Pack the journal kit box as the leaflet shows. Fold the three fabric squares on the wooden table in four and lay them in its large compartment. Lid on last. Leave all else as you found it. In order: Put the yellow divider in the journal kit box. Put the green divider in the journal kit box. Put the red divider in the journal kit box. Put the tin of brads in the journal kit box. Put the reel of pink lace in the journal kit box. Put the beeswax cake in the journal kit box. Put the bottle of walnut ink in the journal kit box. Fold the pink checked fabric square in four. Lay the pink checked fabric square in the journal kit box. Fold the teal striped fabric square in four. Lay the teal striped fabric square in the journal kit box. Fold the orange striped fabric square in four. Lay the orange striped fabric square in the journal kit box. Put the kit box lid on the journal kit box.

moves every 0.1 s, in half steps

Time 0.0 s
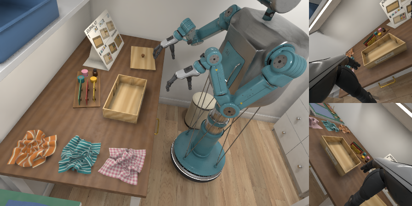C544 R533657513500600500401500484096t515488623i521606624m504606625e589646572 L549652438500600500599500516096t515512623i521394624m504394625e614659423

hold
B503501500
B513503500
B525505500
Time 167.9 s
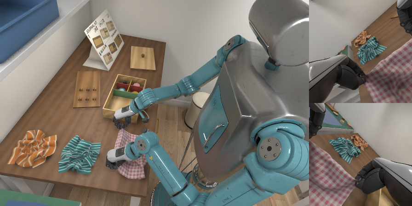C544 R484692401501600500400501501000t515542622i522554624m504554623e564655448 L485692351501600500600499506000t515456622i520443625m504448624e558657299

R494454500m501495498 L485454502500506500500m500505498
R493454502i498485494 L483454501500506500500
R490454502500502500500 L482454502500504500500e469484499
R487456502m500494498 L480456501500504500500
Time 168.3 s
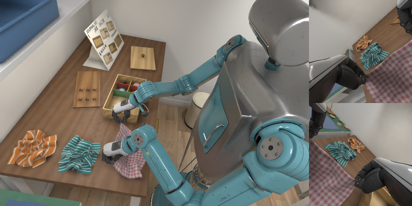C544 R482682402501600500400501503000t515542622i522554625m505554624e560653447 L482682351501600500600499502000t516456622i521443625m504448624e552655299

R485456502501502499500t503520491 L479456502500504500500
R485458502501504499500 L479456502500504500500
R483456501i498485493m500494497e470482497 L478456504500504500500
R483456501500502500500 L478456504500506500500
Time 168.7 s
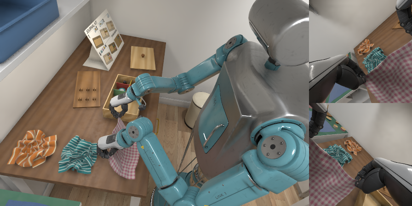C544 R479673402501600500400501505000t515542622i522554625m504553624e555650446 L477673352501600500600499499000t516456622i521443625m504448624e546652300

R483456504500502500500 L478456504500506500500
R485456502500502500500 L479456502500504500500
R483454501500502500500e466472507 L479456502500504500500
R483456501500502500500e464468513 L479456502500504500500
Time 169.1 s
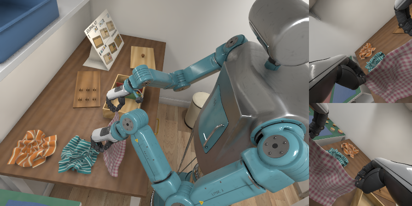C544 R476663402501600500400501506000t515542622i522554625m504553624e548646446 L472663352501600500600499495000t516456622i521443625m504448624e540647302

R483458504500502500500e471472506 L479456502500504500500e463468493
R485458502500502500500e474478496 L479458502500504500500e461462486
R487460502500502500500e477478495 L479460500500504500500
R489466501500502500500e479478500 L483468501500504500500
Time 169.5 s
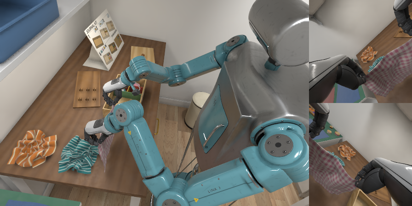C544 R472654403501600500400501508000t515542622i522554625m504553624e542640446 L468654353501600500600499492000t516456622i521443625m504448624e532641301

R490474502e482478505 L487474502
R493484502e486482509 L493484502500502500500
R497492500e492488509 L496490502
Re496494504
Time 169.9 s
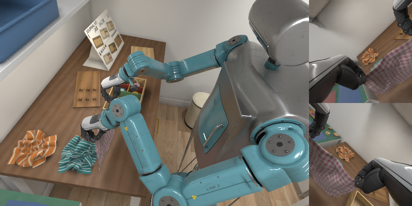C544 R471650403501600500400501508000t515542622i522554625m504553624e539636448 L466650353501600499600499491000t516456622i521443625m504448624e530638302

hold
hold
hold
hold
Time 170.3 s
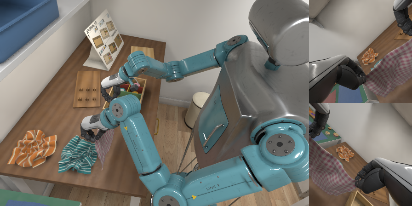C544 R471650403501600500400501509000t515542622i522554625m504553624e539636448 L466650353501600500600499491000t516456622i521443625m504448624e530638302

hold
hold
hold
hold
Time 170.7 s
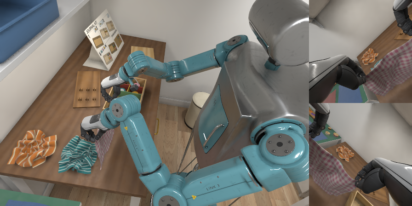C544 R471650403501600500400501509000t515542622i522554625m504553624e539636448 L466650353501600500600499491000t516456622i521443625m504448624e530638302

hold
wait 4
R499502501 L499502499
R496504502500502500500 L496504499
R492508503 L490506499
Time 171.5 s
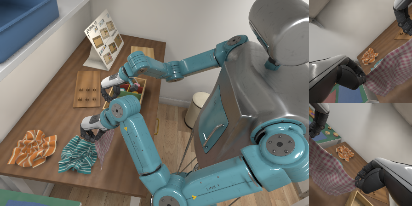C544 R470651404501600500400501509000t515542622i522554625m504553624e539636448 L465651353501600500600499491000t516456622i521443625m504448624e530638302

R487510505 L487510499
R485514505500500503500 L486514498501500501500
R486518506500502503500 L487518496
R499522504 L498522496
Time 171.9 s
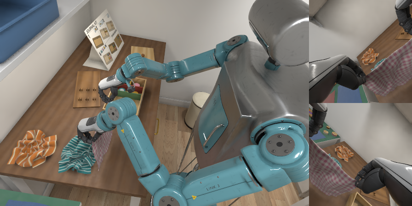C544 R468654405500600500400500510000t515542622i522554625m504553624e540637448 L463654353501600500600500491000t516456622i521443625m504448624e530639302

R510524501 L510524498
R517524499 L517524499
R521524498 L520524499
R522524496 L521522498
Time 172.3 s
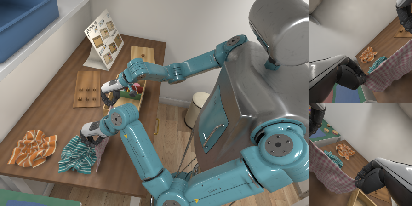C544 R471659405500600500401500510000t515542622i522554625m504553624e543640449 L466659352500600500600500491000t516456622i521443625m504448624e534642300

R521522498 L524522497
R523522499 L524522497
R524522497 L523524499
R524522497 L523522499
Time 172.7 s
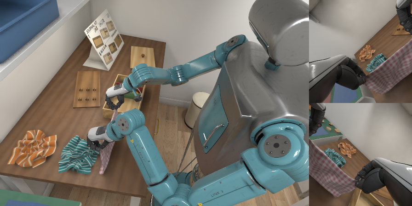C544 R475663404500600500401500510000t515542622i522554625m504553624e547643450 L470664352500600500600500491000t516456622i521443625m504448624e538645298

R524522497 L524522497
R524522497 L524522497
R523522499 L524522497
R521522498 L523522499
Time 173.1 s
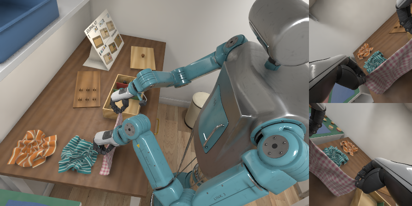C544 R480668404500600500401500510000t515542622i522554625m504553624e551646451 L476668351500600500600500491000t516456622i521443625m504448624e542648296

R524522497 L523522499
R524522497 L524522497
R523522499 L524522497
R524522497 L522522496
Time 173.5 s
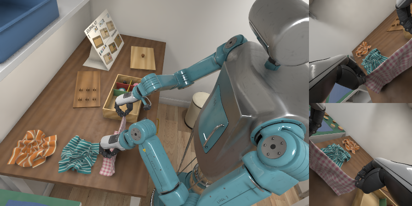C544 R485673403500600500401500510000t515542622i522554625m504553624e556649453 L481673351500600500600500491000t516456622i521443625m504448624e547651294

R524522497 L523522499
R523522499 L523522499
R521522498 L524522497
R522522496 L524522497
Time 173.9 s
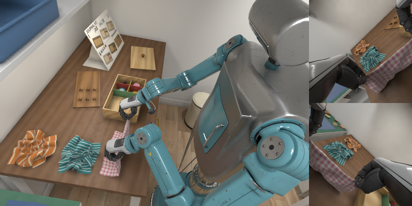C544 R490678403500600500401500510000t515542622i522554625m504553624e560651454 L486678350500600500600500491000t516456622i521443625m504448624e552653292

R524522497e518506510 L524522497
R524522497 L523522499
R523522499 L523522499
R523522499 L524522497
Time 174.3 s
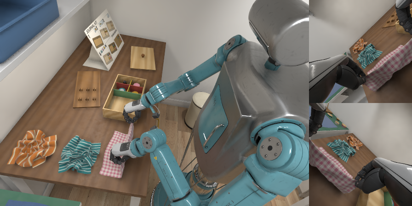C544 R495682402500600500401500510000t515542622i522554625m504553624e564653455 L491682350500600500600500491000t516456622i521443625m504448624e557655291

R524522497 L522520496
R524522497 L523522499
R524522497 L523522499
R521520498 L524522497
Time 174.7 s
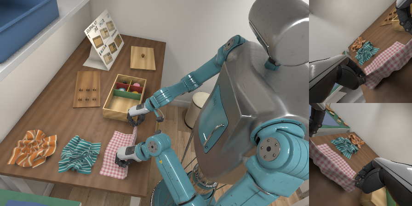C544 R500687401500600500401500510000t515542622i522554625m504553624e569654456 L495687349500600500600500491000t516456622i521443625m504448624e561656289

R521520498 L523520499
R518518498 L517518499
R516514501 L514514499e509500490
R510510501 L510510498
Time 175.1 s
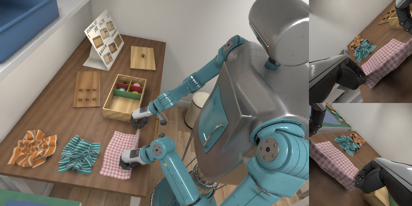C544 R504691401500600500401500510000t515542622i522554625m504553624e572656457 L499691349500600500600500491000t516456622i521443625m504448624e565657287

R507506498 L507504498
L503502500
hold
hold
hold
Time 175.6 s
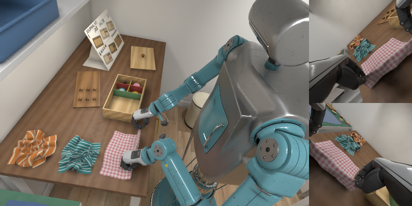C544 R505691401500600500401500510000t515542622i522554625m504553624e573656457 L500691349500600500600500491000t516456622i521443625m504448624e565657287

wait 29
R497500500 L497500500
R496500502500500503500 L494500500500500503500
R492498500500500506500 L492498500500502506500
R489498501499500507500 L489496501500502508500
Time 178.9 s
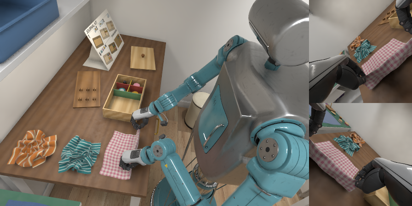C544 R504691401497600500401497510000t515542622i522554625m504553624e573656457 L499691349498600500599502490000t516456622i521443625m504448624e565657286

R485496502499500510500 L482496502502502510500
R482496502501500511500 L479496502502502513500
R480496504502502513500 L476496503501500514500
R479496502501502514500 L476496503501500514500
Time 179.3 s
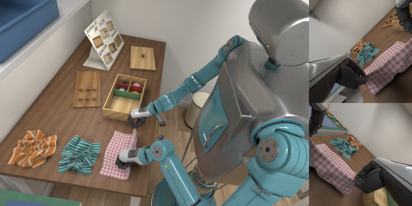C544 R499690402489599501401489511000t515542622i522554625m504553624e573656457 L494690350488599501599512489000t516456622i521443625m504448624e565657286

R479498502501500514500 L476496503501502514500
R479502502501500514500 L476500503501502514500
R479506502502502515500 L476506503502502515500
R480510501502502515500 L476510503502500515500
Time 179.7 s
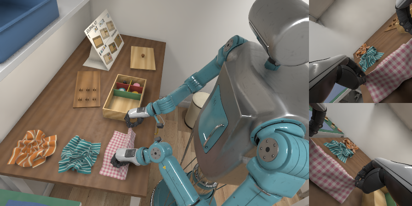C544 R494691402478598502403478511000t515542622i522554625m504553624e574656457 L488691350478597502597522488000t516456622i521443625m504448624e565657286

R480512501502502515500e500500500 L477514501504500514500
R480512501501502514500 L479514502504502514500
R479512502501500514500 L477514501502502515500
R480514501501500514500 L479514502502500515500
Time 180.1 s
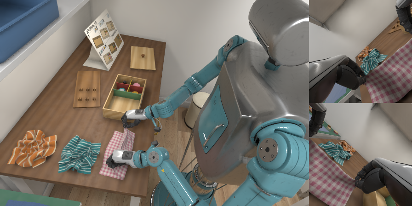C544 R490693403468595503406468512000t515542622i522554625m504553624e574656456 L483693351468595504594533488000t516456622i521443625m504448624e566657287

R480514501502502515500 L479514502502500515500
R480516501502502515500 L479514502501500514500
R482516502502500513500 L477514501502500513500
R482516502501500511500 L479516502501502511500
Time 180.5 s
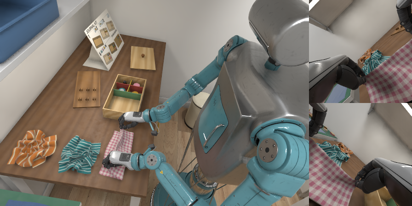C544 R485697403459591505410459512000t515542622i522554625m504553624e575657454 L478696351459591506590542488000t516456622i521443625m504448624e567658289

R482518502499500510500 L480518501501500511500
R483520501500500508500 L480518501502500510500
R482518502502500510500 L482518502502500510500e493502510
R483518501502500510500 L482518502500500508500e493502510
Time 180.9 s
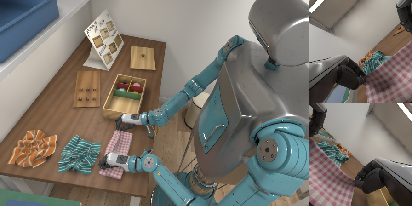C544 R481701404453588506413452512000t515542622i522554625m504553624e574658452 L474700352452588506587548488000t516456622i521443625m504448624e567659292

R487520502 L486520501500500506500
R492522500500500503500 L492520500502500504500
R496520502 L497520500
R500516500 L500518500
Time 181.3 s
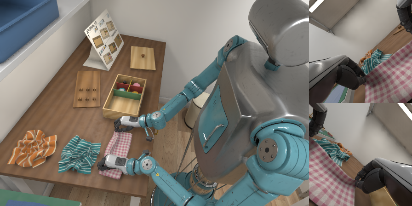C544 R479705404451587506414450511000t515542622i522554625m504553624e574658450 L472705352450586507586550489000t516456622i521443625m504448624e567660294

R501512499 L500512500
R501508499 L500506500
L500504500
hold
